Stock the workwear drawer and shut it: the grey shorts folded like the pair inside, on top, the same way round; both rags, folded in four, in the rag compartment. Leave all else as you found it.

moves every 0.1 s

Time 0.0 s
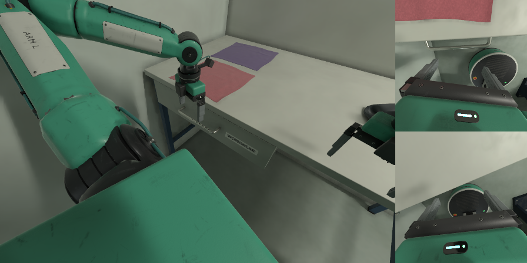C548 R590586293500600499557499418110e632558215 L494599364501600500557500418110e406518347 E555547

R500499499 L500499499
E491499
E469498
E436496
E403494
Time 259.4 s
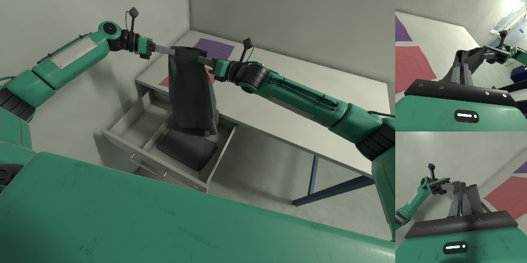C558 R501595385422510562558549565007e617590294 L476595399594533513525462411007e372584315 E514557

R498515491 L495515492
R496512486 L493512487e492501491
R493510481 L490509483e488498488
R490508477 L488507479500500500500e486498485
R489508476 L487506477e485498483
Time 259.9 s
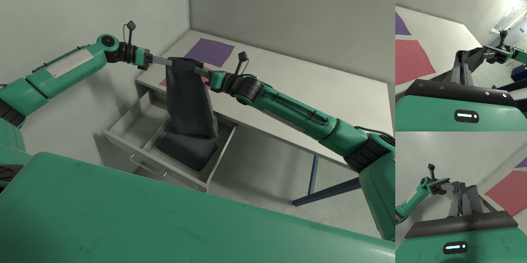C558 R497601378422510562558549565007e615601289 L472601392594532513525462411007e366584308 E514557

R490505476 L487504477500499500500e484494482
R490503476 L487503478
R490502476e495514492 L487502477
R490502476e495514493 L488501477501499501500
R490502477e494516491 L488501477
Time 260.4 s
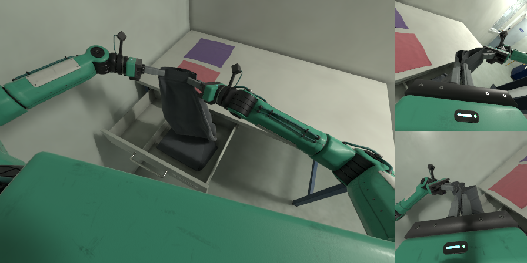C558 R491604367422510562558549565007e612612284 L466604380594533514526462411007e358580298 E514557

R490502477e492517491 L487501478
R490501477e492516491 L487500478500499500500
R490502477e492516491 L488501479
R491502479e492515491 L489502480500499501500
R492503480500500500500e492514490 L490503481
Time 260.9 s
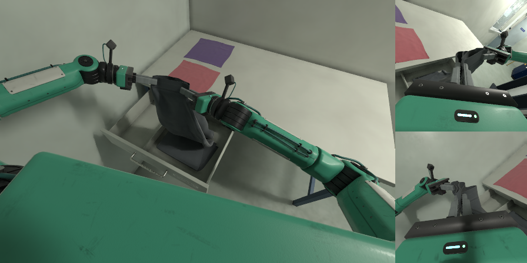C558 R485605356422510562558549565007e608621279 L460605369593533515528463412007e351573289 E514557

R493507481499500500500e492514489 L490506482500498501500
R493510482 L491510483500498501500
R494515483499500501500 L491515484499498502500
R494519484499500501500 L492519485
R494523485498500501500 L492522486499499502500
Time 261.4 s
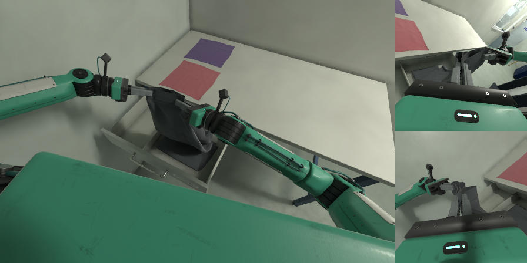C558 R481612347422510562558551564007e604629272 L456612361592535517531462413007e348567283 E514557

R495523487 L493522488499499502500
R498515491 L496514492
L498505496500499501500
hold
hold
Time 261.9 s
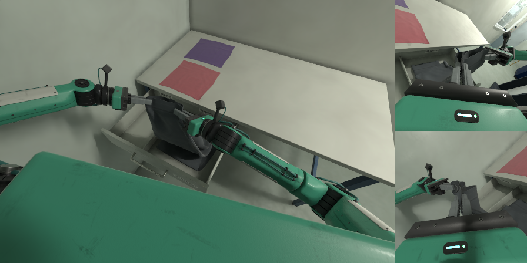C558 R479619344422510562557552564007e602634267 L454619358591537518532462413007e347567281 E514557

hold
hold
hold
hold
hold
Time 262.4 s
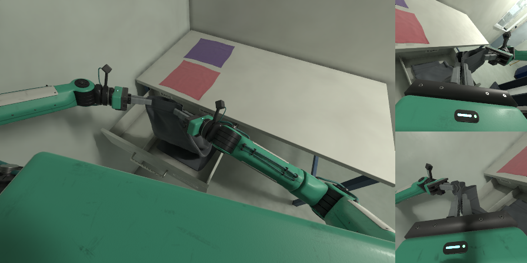C558 R479619344422511562557552564007e602634267 L454619358591537518532462413007e347567281 E514557

hold
hold
hold
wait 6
R499509494497502500500 L497508495498499501500
R496519491495503500500 L495518491497499502500
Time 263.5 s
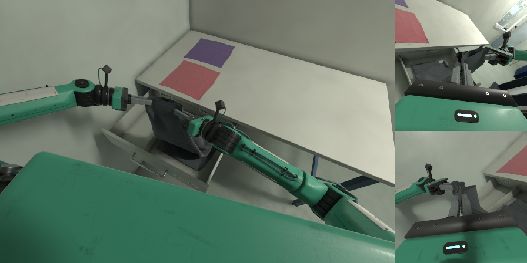C558 R479621344422512562558553562007e601635266 L454621357591537518533461414007e347567281 E514557

R496523491495503500500 L494522491497499503500
R498522493495504501500 L496522493496499504500
R500522495494504501500 L498522496496499504500
R501522497494503500500 L499521498496498503500
R501521499495503500500e494506493 L500520499497498503500
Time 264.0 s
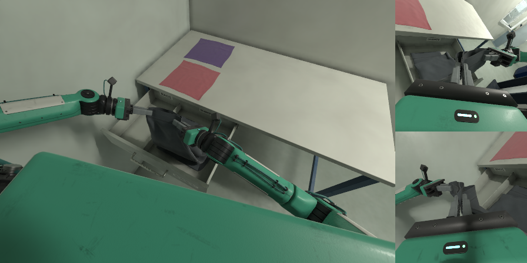C558 R477633341426518565561559553007e595642257 L452633355589543516536457417007e348570282 E514557

R501520498495503500500 L500520499497499504500
R502520498495503500500 L500520498496499504500
R502518499495503500500 L500517499496499503500
R501511498497502500500 L500510499498499502500
R501503498
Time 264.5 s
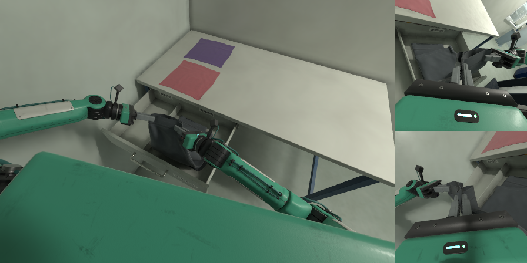C558 R477643341429523567563563545007e592645253 L452643355586549515540454421007e349575284 E514557

hold
hold
hold
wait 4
R502486497501500500500 L501487497502500499500
R503474495502500500500 L502476495503500499500
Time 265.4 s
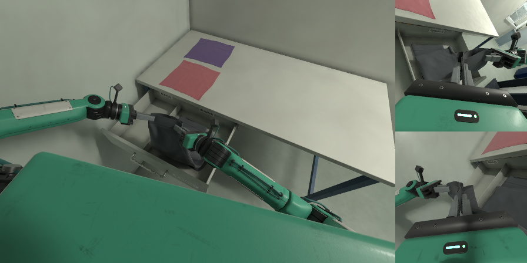C558 R477639341429523567563562546007e592645253 L452640354586548516540455420007e349574283 E514557

R504469494503499500500 L503471494503500499500
R505470494504499499500 L504472494503500499500
R505472495504499499500e508492511 L504474495503500498500
R504473495503499500500 L504475495503500498500
R504473494502499501500 L504475494
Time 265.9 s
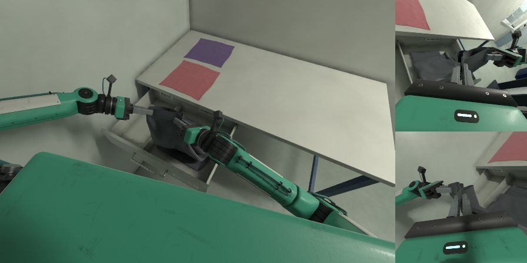C558 R479625338428519567563559551007e596642257 L454626352587545518539458418007e347566280 E514557

R504472493502498501500 L504474493502500499500
R505472493503498501500 L504475493
R505474494503498501500 L504477493502500499500
R504480494502498501500 L503482495
R503486495 L502488496
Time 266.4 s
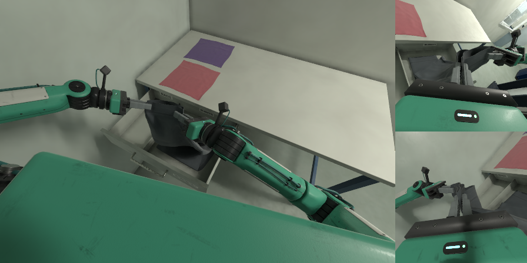C558 R481612336426516565561557555007e599638262 L456615349588544519538460417007e345559277 E514557

R501497497 L501497498
R499506499499501500500 L498505500
R498515501e495504496 L496514501499500500500
R496520501498502500500e494506494 L495519501498500501500
R496523501498502500500e492508491 L495521502
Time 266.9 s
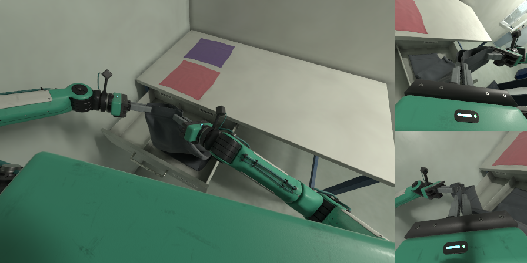C558 R479619337427518566562558552007e598639260 L454621350588544519538459417007e346561278 E514557

R497524501498502500500e491508489 L495522502499500501500
R497524501498502500500 L496522501498500501500
R498524501497502499500 L497522501498499502500
R499525502496503499500 L497523502498499502500
R499525502496503500500 L498523503497500502500
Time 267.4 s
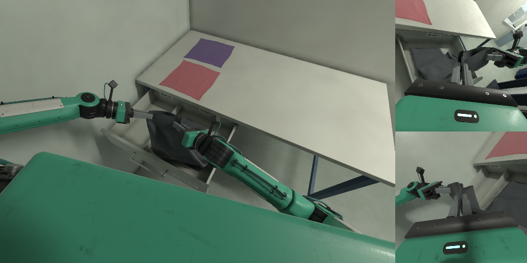C558 R477633338430523568565560546007e593644254 L452635351587547517540456419007e347568280 E514557

R499527503496502500500 L498524503497500502500
R500526503497502500500 L499523504498500502500e505513508
R500515501498502500500 L499514502
R501504499 L500503500
hold
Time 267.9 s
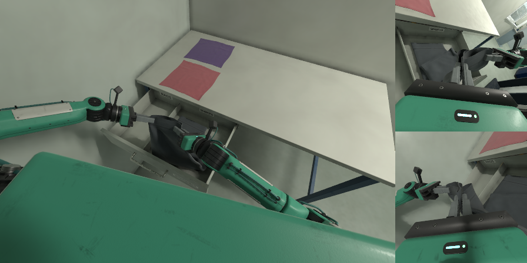C558 R477642340432525569566562542007e590647250 L452643353586549516540455420007e349573283 E514557

hold
hold
hold
hold
hold
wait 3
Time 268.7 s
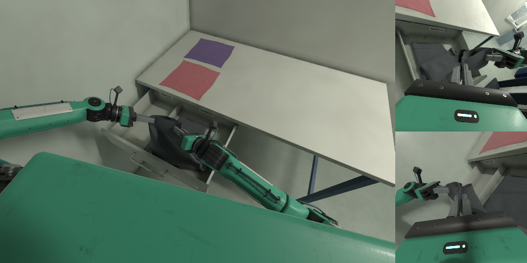C558 R477642340432525569566562542007e590647250 L452643353586549516540455420007e349573283 E514557

R504486502502499501500 L503486502501500499500
R506474506504498501500 L506472506502500498500
R508469508504497500500e516485525 L507467508502501498500
R508469507504497500500e517483526 L508467508502501498500
R509469508504497501500e515483523 L508468509503501498500
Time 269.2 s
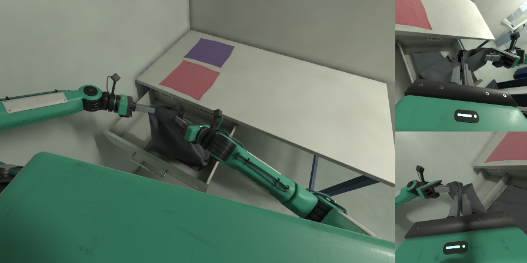C558 R480628344429521567564559549007e595641259 L455629357588546516538456418007e348570283 E514557

R509470508504497501500 L508469509503501498500
R509470508504497501500 L509470509503501497500
R510470509504497500500 L510470509
R511470510504497500500 L511469510502501498500
R512468510504498500500 L511468511503501497500
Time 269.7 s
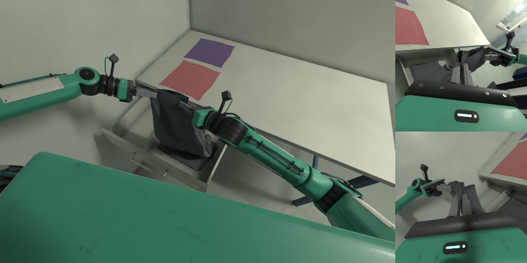C558 R485613349425516565561556556007e603631269 L460613363590541516534459416007e349570286 E514557

R512467510504498500500 L511468511503501497500
R513467511504498500500 L512468511503501497500
R513469511504498500500 L513470512503501498500e507504514
R514472512504498500500 L513473513503501498500e508505515
R514476512504498500500 L513477513503502497500e510509516
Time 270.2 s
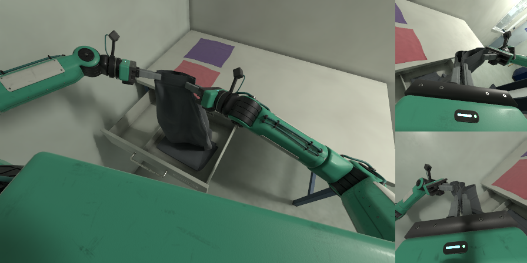C558 R491597357423512563559551562007e611618279 L467597370592536516530462413007e352572292 E514557

R514481512504498500500 L513483513503502497500e510509516
R514488512 L513487513e511508517
R514491513 L513491513e512510517
R515493513 L513494514500500500500e514511518
R515494514 L514494515500501499500e515510519
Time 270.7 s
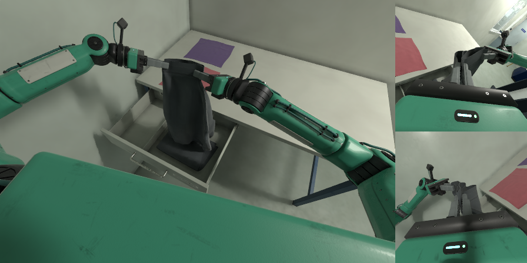C558 R498592364423510563558550564007e618608283 L474592378593533515528462412007e358577300 E514557

R515494514 L514494515
R515495514 L513495515
R514495513 L513496513500500500500
R513496511 L512496512500501500500
R512498510 L510497511
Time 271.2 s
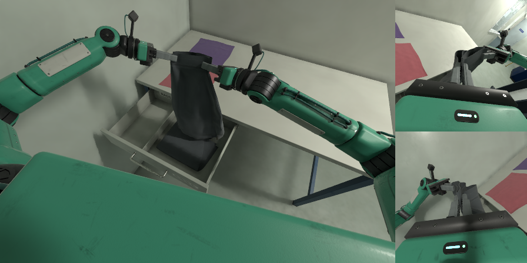C558 R505591372423510563559550564007e623598285 L480591386594533513526462411007e365581309 E514557

R511498509 L509498510
R509498507 L508499508500500500500
R508499506 L507499506
R507499505 L505499506
R507500504 L505499505
